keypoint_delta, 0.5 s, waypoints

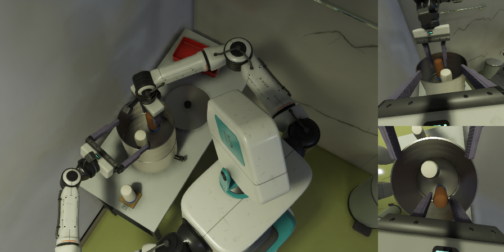R -146 1445 629, 0 100 0, -63 0 78, 57. L -213 1396 534, 63 34 70, 74 0 -67, 128. Base. Camera 1696, -1 93 38, 100 1 0

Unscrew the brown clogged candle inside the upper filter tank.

R499501502423500488579500510 L501511500502509495496509501 B500500500
